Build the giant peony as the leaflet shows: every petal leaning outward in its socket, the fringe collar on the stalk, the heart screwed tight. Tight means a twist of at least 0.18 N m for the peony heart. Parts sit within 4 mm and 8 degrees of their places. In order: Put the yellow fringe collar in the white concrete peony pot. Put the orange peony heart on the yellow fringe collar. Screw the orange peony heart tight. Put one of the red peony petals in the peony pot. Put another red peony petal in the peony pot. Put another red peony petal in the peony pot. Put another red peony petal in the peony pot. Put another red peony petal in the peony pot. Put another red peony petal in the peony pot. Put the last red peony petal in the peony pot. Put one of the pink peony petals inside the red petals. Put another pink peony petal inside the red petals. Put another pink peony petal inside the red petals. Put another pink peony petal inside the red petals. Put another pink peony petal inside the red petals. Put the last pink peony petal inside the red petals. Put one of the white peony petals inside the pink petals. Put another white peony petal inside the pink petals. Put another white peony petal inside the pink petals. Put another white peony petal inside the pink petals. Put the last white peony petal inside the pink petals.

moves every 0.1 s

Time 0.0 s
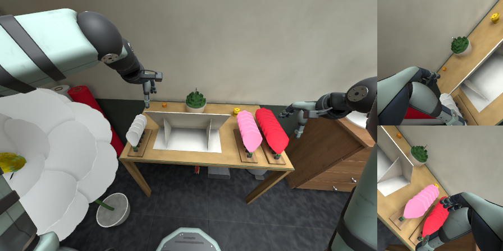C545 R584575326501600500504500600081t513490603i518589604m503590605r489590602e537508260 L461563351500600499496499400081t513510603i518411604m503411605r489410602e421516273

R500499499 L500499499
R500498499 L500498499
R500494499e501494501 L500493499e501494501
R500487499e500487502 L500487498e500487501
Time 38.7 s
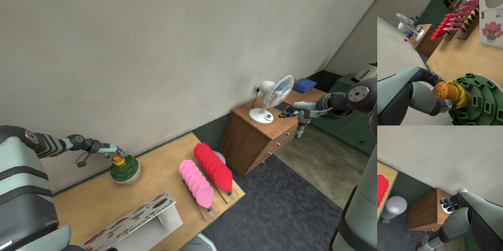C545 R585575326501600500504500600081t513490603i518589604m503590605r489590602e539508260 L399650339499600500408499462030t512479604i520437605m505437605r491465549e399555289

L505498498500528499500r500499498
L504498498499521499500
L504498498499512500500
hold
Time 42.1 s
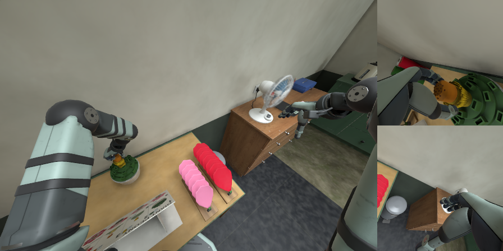C545 R584575326501600500504500600081t513490603i518589604m503590605r489590602e537508260 L400650340500600500598500522050t513492605i520429605m505429605r491467556e432548303

L501500498500457500500
L501500498500470500500
L501500498499486500500
hold
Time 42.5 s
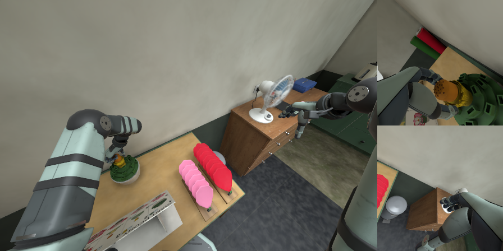C545 R584575326501600500504500600081t513490603i518589604m503590605r489590602e538508259 L400650339500600500583500556050t513492605i520429606m505429605r491467556e434557306

hold
hold
L500499499500501500500t500498500i500502500m500503500
L500499499500503500500t500495500i500505500m500505500
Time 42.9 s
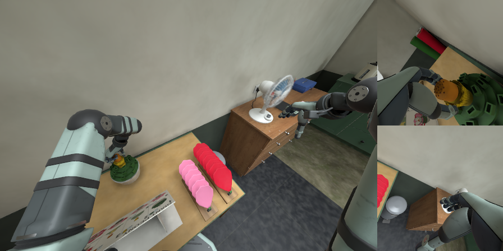C545 R584575326501600500504500600081t513490603i518589604m503590605r489590602e538508259 L400650340500600500583500555049t513492605i520430606m505431606r491467556e434557306

L500499499501505500500m500505500
L500499498501506500500t500496500i500505500m500505500
L500499498500510500500t500496500i500502500m500505500
L501499499500519500500t500496500i500500499m500506500
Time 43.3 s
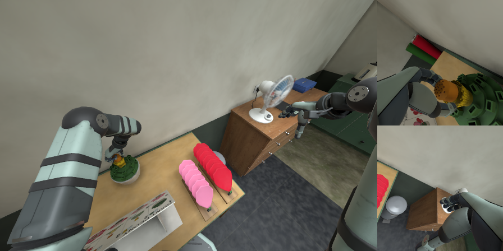C545 R584575326501600500504500600081t513490603i518589604m503590605r489590602e538508260 L400650339500600500590500543039t513486605i520434606m505437606r491467556e433555305

L501499500500530500500t500496500i500499500m500506500
L501498500500540500500t500496500m500500499
L502498501501547499500t500496500
L502499501501549499500t500495500
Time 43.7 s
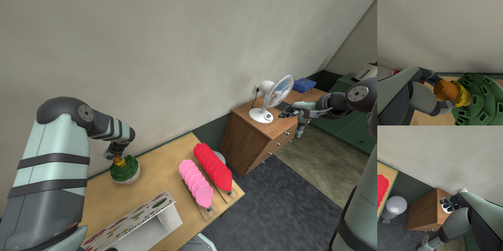C545 R584575326501600500504500600081t513490603i518589604m503590605r489590602e538508260 L400650339500600500598499482036t513482605i520432606m505434606r491467556e431545302

L502499500501550500500t500495500m501501500
L502498499500549500500t500496500i500500499m501501500
L502498498500549500500t500496500
L501498498501549500500t500499500i500501500
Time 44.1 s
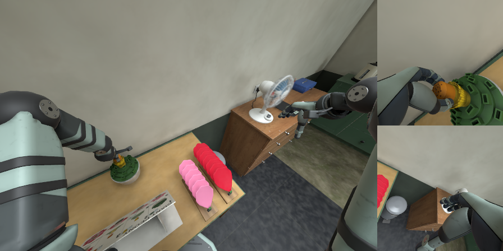C545 R584575326501600500503500600081t513490603i518589604m503590605r489590602e538508260 L400650339500600499559499419034t512478605i520432605m505432606r491467556e421538294

L500498499501549500500t501491498i499505500m500507498r500500499
L501499500500548500500t502484495i499509500m500511497r500500497
L502499501500549500500t502482494i499509499m500511497
L503498501500550500500t501486496i500505500m501508498
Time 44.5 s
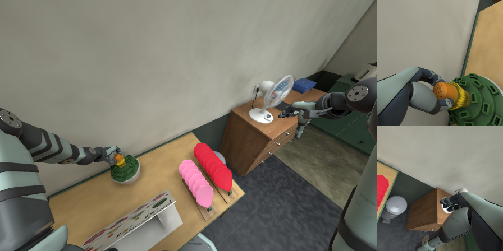C545 R584574327501600500503500600081t513490603i518589604m503590605r489590602e538508260 L400650339500600499489499401031t513478605i520435605m504434605r491466553e406539287

L504498501501550500500t502483494i500505499m501509497r500500498
L504498501501550499500t502480493i500506499r500500498
L505498501500550499500t503478492i499506499m500510497r500500498
L505498500500550499500t503477492m500509498r500500498
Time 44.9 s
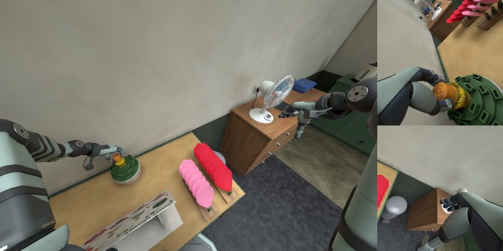C545 R585574327501600500504500600081t513490603i518589604m503590605r489590602e539508260 L399650339499600500424499435030t513479604i520437605m504436605r491466551e401548288

L506498499501543499500t503478493r500499498
L506498499501536499500r500499498
L506498498500528499500
L506498498500521500500
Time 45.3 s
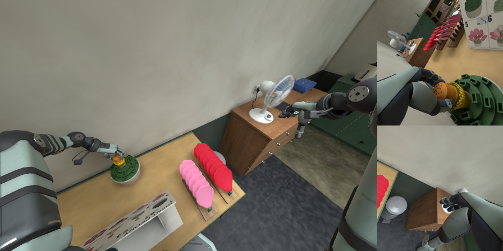C545 R585575326501600500504500600081t513490603i518589604m503590605r489590602e539508259 L399650339500600501402500479030t513479604i519437605m504436605r491465549e399560290

L506498498500513500500t502478493r500499498
hold
hold
L502498498500500500500
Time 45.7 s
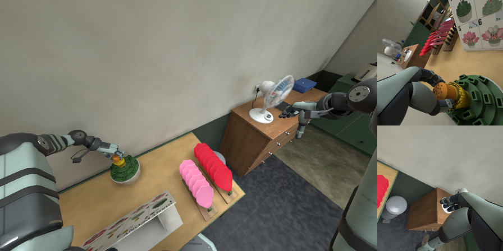C545 R585574326501600500504500600081t513490603i518589604m503590605r489590602e539508259 L399650339499600501401500487030t513479604i519437605m504436605r491465547e398563290

hold
hold
hold
L501499498500500500500
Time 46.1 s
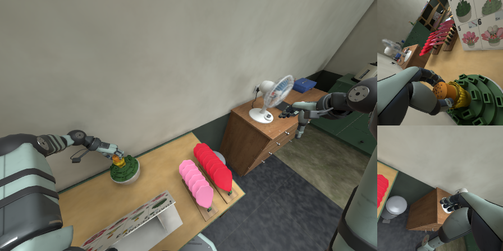C545 R584575326501600500504500600081t513490603i518589604m503590605r489590602e538508259 L398650339499600502401499487030t513478604i519436605m504435605r491465547e397563290

hold
hold
hold
Lt500480493i500508499r500499500
L501499498500500500500
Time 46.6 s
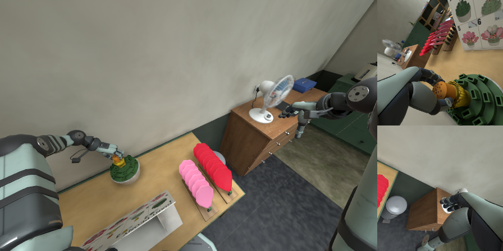C545 R584575326501600500504500600081t513490603i518589604m503590605r489590602e538508259 L397650339499600502401500487030t513477604i520435605m504434605r491464547e397564290

hold
hold
hold
L505498498499496500500t501488497i499505500m501507499
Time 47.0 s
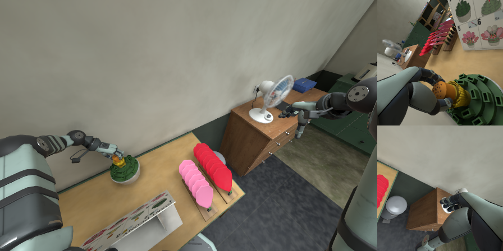C545 R584575326501600500504500600081t513490603i518589604m503590605r489590602e538508259 L397650339499600502401500487030t512477604i520435605m504434606r491464547e397564290

L508498498499491500500t500498500i500501500m500501500
L508498498499483500500t501500500i500499500m500499500
L506498498499472500500i500498500
L505498499499458500500t502498499i500497500m500498500
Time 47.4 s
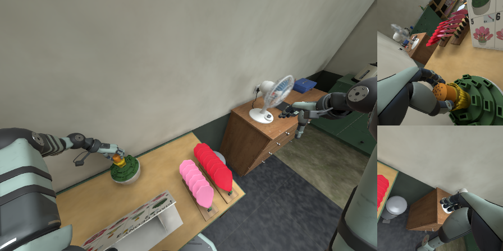C545 R585574326501600500504500600081t513490603i518589604m503590605r489590602e539508260 L399650339500600500408500461034t511481605i520435605m504434606r491464547e399556290

L504498500500448500500t501498499i500497500m500498500
L503498499500444501500t501501499i500495500m500495500
L502498499500442501500t502508500i500492500m500492500r500501503
L501498499500442501500t502512500i500494500m501494500r500501504
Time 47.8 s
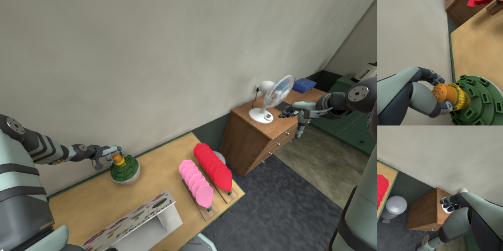C545 R584574326501600500504500600081t513490603i518589604m503590605r489590602e538508260 L400650339500600499467499406042t512484604i520430605m504429606r491464547e403543287

L502498499500444501500t501510500i500498500m501498500r500501504
L502499499500448501500t500504500i500501500m501501500r500501505
L502499500500452500500i500502500m500503500r500501504
L503499500500452500500i500502500r500501504
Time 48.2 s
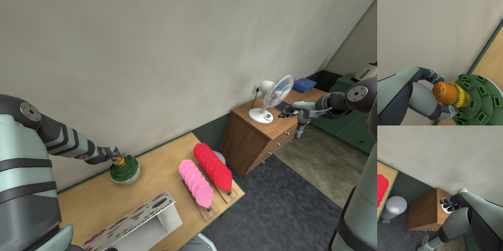C545 R584575327501600500504500600081t513490603i518589604m503590605r489590602e538508260 L400650339501600498545498411052t513493604i520428605m505427606r491466553e415537292

L502499500500451501500
L501499500500450501500
L501500499500446501500
L501500499500443501500
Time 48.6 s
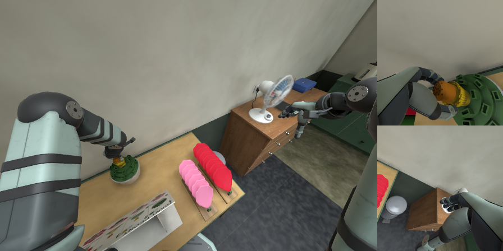C545 R584575326501600500504500600081t513490603i518589604m503590605r489590602e537508260 L400650339501600499591498458051t513492604i520429605m505429606r491466555e430542300

L501500499500443501500
L501500499500447501500
L501500498499457501500
L501500498499471500500
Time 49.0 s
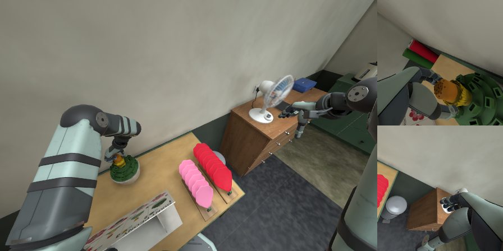C545 R584575326501600500504500600081t513490603i518589604m503590605r489590602e538508259 L401650339500600499589500545051t513492604i520429605m505429606r491466555e435554305

L500500498500486500500
L500499498
hold
hold
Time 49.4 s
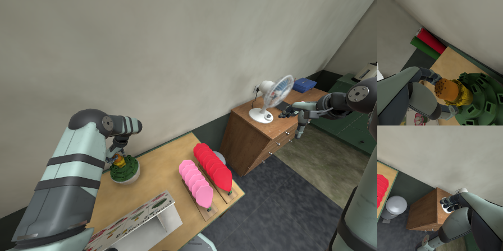C545 R584575326501600500504500600081t513490603i518589604m503590605r489590602e538508259 L401650339500600499583500556051t513492604i520429605m505429606r491466555e435557306

Lt500497500i500503500m500503500
L500500499500502500500t500495500i500505500m500505500
L500500499500504500500t500495500i500505500m500505500
L500499499500506500500t500495500i499500500m500505500
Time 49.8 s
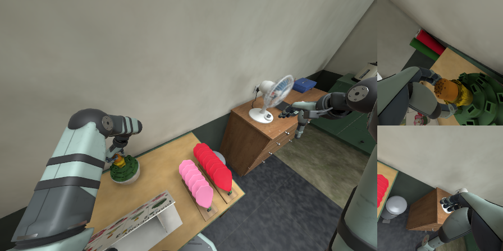C545 R584575326501600500504500600081t513490603i518589604m503590605r489590602e538508259 L401650339500600499585500553044t513488604i520432605m505433606r491466555e435557306

L501499499500511499500t500496500i500499500m500506500
L501499499501520499500t500496500m500506500
L501498499501529500500t500496500m500501499
L501498500501540500500t500496500
